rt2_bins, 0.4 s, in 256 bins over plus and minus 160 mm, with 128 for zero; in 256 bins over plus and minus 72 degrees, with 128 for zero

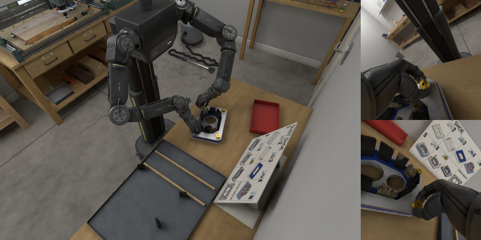R 427 -147 905, 0 0 -100, 100 -4 0, 20, tips 13 22 105, 20 54 106, 6 55 106, -8 34 55, -18 33 50. L 361 33 905, 1 0 -100, 85 53 0, 21, tips 12 -21 105, 20 -54 106, 5 -54 106, -8 -33 55, -18 -33 50. Base. Camera 823 -736 1873, -41 48 -78, 80 59 -5

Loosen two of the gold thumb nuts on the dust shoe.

0 128 128 128 128 128 187 250 129 142 123 127 121 126 127 121 125 128 129 126 129 128 126 129 128 128 128 128 187 247 129 114 124 127 132 125 127 136 125 128 128 126 129 128 126 128 128 128
